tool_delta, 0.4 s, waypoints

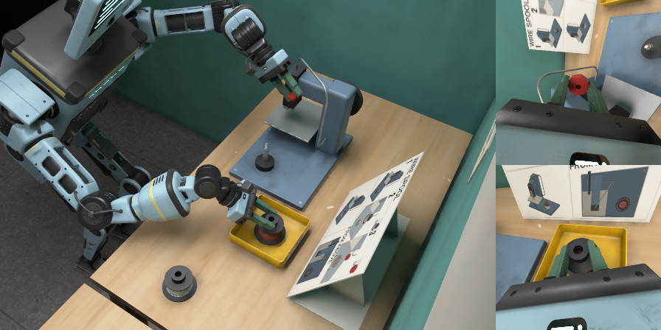R 110 1091 802, 83 54 -16, -18 0 -98, 35. L 167 891 1096, 64 63 -43, -46 77 43, 34. Base. Camera 1164, 3 74 68, 100 -4 0

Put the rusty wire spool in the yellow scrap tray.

R494500504500501500465 L500500499500500500466
